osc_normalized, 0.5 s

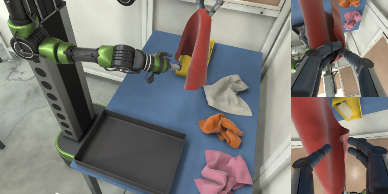R 517 -13 286, 31 84 -44, -94 34 0, 33, tips 0 -26 146, 12 25 147, -12 24 147. L 604 66 463, 15 -58 -80, 95 -14 28, 0, tips 0 5 146, 12 -3 146, -12 -5 148. Base. Camera 678 -722 892, -24 61 -75, 93 37 0

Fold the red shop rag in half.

[0.001, 0.126, -0.019, 0.000, 0.000, 0.000, 0.47, 0.000, 0.000, 0.000, 0.000, 0.000, 0.000, 0.000, 0.000, 0.000, 0.000, 0.000, 0.000, 0.000, 0.000, 0.000, 1.00, 0.000, 0.000, 0.000, 0.000, 0.000, 0.000, 0.000, 0.000, 0.000, 0.000, 0.000, 0.000]
